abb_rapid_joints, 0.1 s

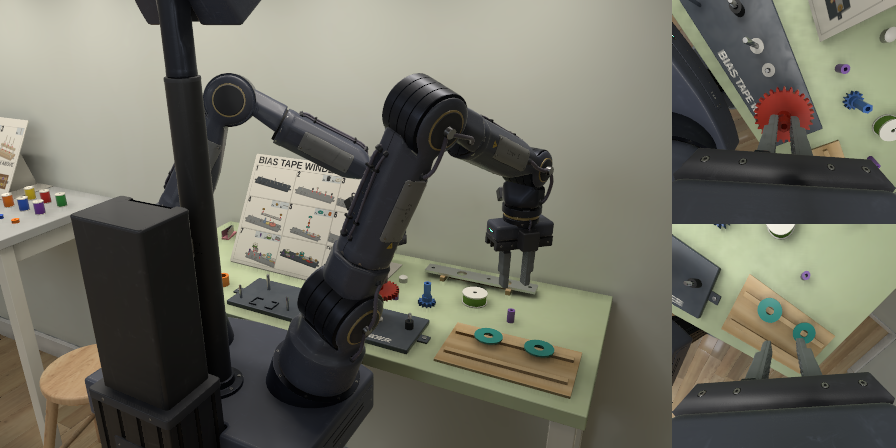R joints 18 5 -8 102 -19 65 -59, 356 -419 153, 0 0 -100, 64 -76 0, 33. L joints -59 45 -4 91 -9 61 121, 317 -151 113, 0 0 -100, 87 -50 0, 16. Torso joints 493. Base. Camera -662 -608 663, 81 46 -37, 48 -87 -2
T_ROB_R: MoveAbsJ [18.1,4.7,-7.8,102.2,-19.1,65.2,-59.1], vmax, fine, tool0;
T_ROB_R: g_MoveTo 32.7;
T_ROB_L: MoveAbsJ [-58.8,45.3,-4.3,90.8,-9.2,60.9,121.0], vmax, fine, tool0;
T_ROB_L: g_MoveTo 15.6;
Set_torso [492.9];
Set_base [0.0,0.0,0.0];

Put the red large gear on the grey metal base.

T_ROB_L: MoveAbsJ [-58.8,45.5,-4.3,91.2,-9.2,60.0,121.0], vmax, fine, tool0;
T_ROB_L: g_MoveTo 8.1;
Set_base [0.2,-0.2,0.0];
